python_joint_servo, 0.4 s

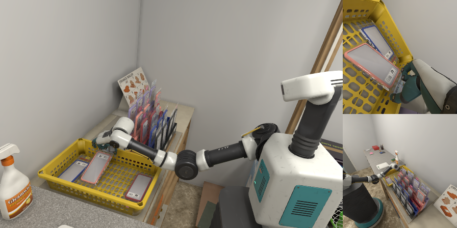R joints 53 2 59 -18 -73 -3, 680 -326 941, -5 -35 -94, 100 -10 -2, 58, tips 15 5 125, 21 42 64, 4 115 124, -10 38 59, -21 38 54. Torso joints 341. Base. Camera 373 567 1650, 2 -89 -45, -99 -9 13
arm.servo_j([0.919, 0.040, 1.021, -0.320, -1.276, -0.056])
arm.gripper.move(0.058)
arm.move_thumb(0.015, 0.005, 0.125)
arm.move_index(0.021, 0.042, 0.064)
arm.move_middle(0.004, 0.115, 0.124)
arm.move_ring(-0.010, 0.038, 0.059)
arm.move_little(-0.021, 0.038, 0.054)
torso.move(0.341)
base.move(0.000, 0.000, 0.000)

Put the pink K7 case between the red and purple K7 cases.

arm.servo_j([0.912, 0.086, 1.037, -0.218, -1.297, -0.067])
arm.move_little(-0.021, 0.037, 0.054)
